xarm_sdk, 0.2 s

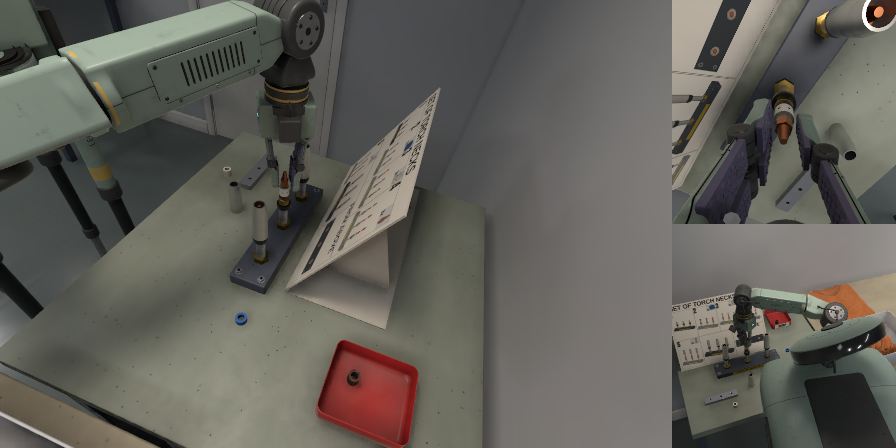R 630 197 153, 0 1 -100, -73 -69 0, 21. Base. Camera 899 -192 526, -26 65 -71, 86 49 14
arm.set_servo_cartesian([629.6, 197.0, 152.9, -179.7, 0.2, -46.7])
arm.set_gripper_position(146)
base.move(0.0, 0.0, 0.0)

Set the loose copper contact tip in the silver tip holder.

arm.set_servo_cartesian([629.4, 196.7, 152.8, -179.9, 0.1, -75.1])
base.move(-0.1, 0.0, 0.0)
